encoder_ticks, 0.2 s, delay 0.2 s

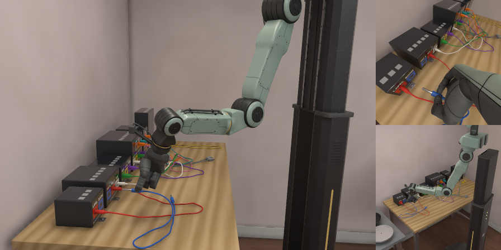R joints -26 17 80 -21 -90 132, 622 181 95, 39 35 -85, -10 -90 -42, 0, tips 23 42 128, 25 66 131, 8 54 76, -13 52 68. Torso joints 796. Base. Camera 646 1164 525, -18 -96 -20, -98 18 1
1753,2239,2959,1815,1025,3547,0,23,42,128,25,66,131,8,54,76,-13,52,68,796,0,0,2048

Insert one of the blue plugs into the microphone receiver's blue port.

1813,2319,2756,1854,1118,3590,0,24,55,121,27,53,124,8,54,75,-13,52,67,796,0,0,2048
